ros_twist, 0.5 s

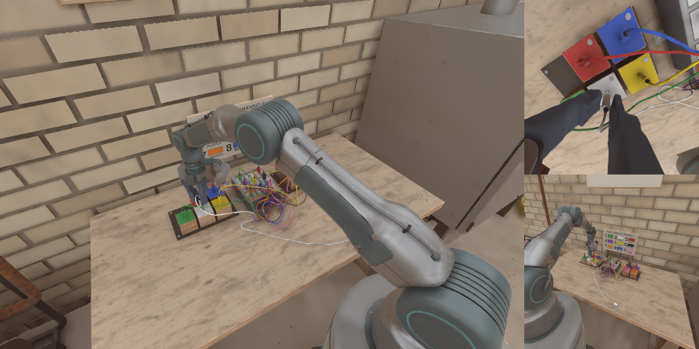R 709 181 111, -10 4 -99, -77 -64 5, 17. Base. Camera 45 324 760, 66 -40 -64, -54 -84 -3

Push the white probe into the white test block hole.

twist: {linear: {x: -0.001, y: 0.002, z: 0.003}, angular: {x: -0.08, y: -0.07, z: 0.01}}
gripper: {position: 0.000}
cmd_vel: {linear: {x: 0.000, y: 0.000}, angular: {z: 0.000}}
